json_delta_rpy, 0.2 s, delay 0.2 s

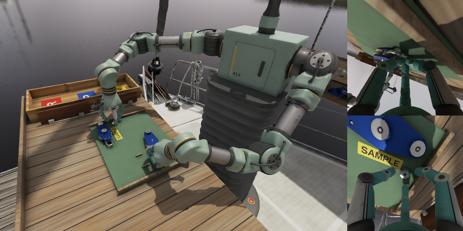R 496 -435 900, 0 0 -100, -34 -94 0, 49, tips 0 -32 146, 28 16 146, -28 16 146. L 514 -133 892, -5 -70 -71, 54 58 -61, 0, tips 0 8 146, 6 -3 146, -7 -3 147. Base. Camera 870 279 1465, -62 -54 -57, -68 73 5

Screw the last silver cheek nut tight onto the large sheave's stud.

{"right": {"position": {"x": 0.5, "y": -0.8, "z": -5.7}, "grip": 0.26, "thumb": {"thumb_x": 0.0, "thumb_y": 2.7, "thumb_z": 0.0}, "index": {"index_x": -2.4, "index_y": -1.5, "index_z": 0.0}, "middle": {"middle_x": 3.2, "middle_y": -1.7, "middle_z": 0.0}}}
